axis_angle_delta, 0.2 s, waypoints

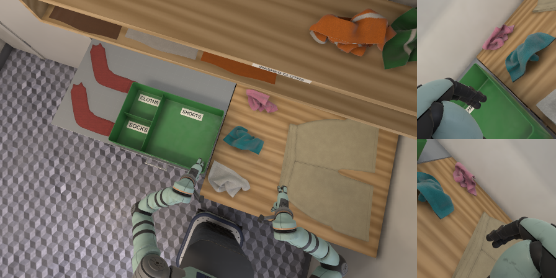R 453 -112 1030, 0 0 -100, 100 0 0, 81, tips 13 -10 103, 18 89 104, 3 90 105. L 435 238 990, 0 0 -100, -100 0 0, 81, tips 13 10 103, 18 -89 104, 3 -90 105. Base. Camera 382 164 2073, 19 8 -98, 37 -93 0

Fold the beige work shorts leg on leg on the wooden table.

right position: 0.0 0.0 0.0; rotation: 0.93 -0.34 0.15 0.1
left position: 0.0 0.0 0.0; rotation: 0.88 -0.19 0.44 0.1
base: -1.7 -5.5 0.0
